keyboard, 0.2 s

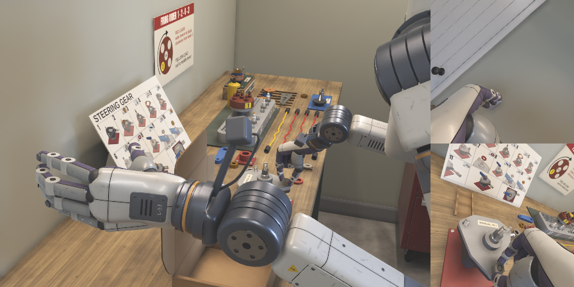R 205 617 1212, -7 100 2, -66 -7 75, 5, tips 15 33 124, 15 61 125, 7 45 63, -10 42 56, -22 42 51. L -145 267 575, -58 -3 82, 81 9 58, 96, tips 15 12 123, 21 -106 124, 4 -106 125, -13 -107 122, -28 -104 102. Base. Camera 725, 1 39 92, 100 -2 0

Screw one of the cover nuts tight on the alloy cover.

R> a1 w1 x5
